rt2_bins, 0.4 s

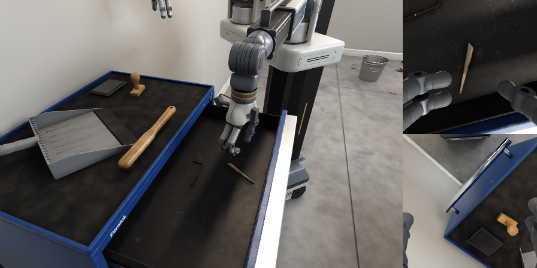R 538 18 351, 0 0 -100, 0 100 0, 126, tips 0 -75 146, 12 74 147, -12 74 147. L 505 548 92, 0 0 -100, -92 -39 1, 48, tips 0 39 139, 12 -26 131, -12 -26 131. Camera 814 1002 534, -32 -74 -59, -91 41 -2

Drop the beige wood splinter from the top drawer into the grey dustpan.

0 128 128 128 128 128 128 0 128 128 128 128 128 128 128 128 128 131 129 103 128 129 101 197 128 119 125 128 129 129 128 129 129
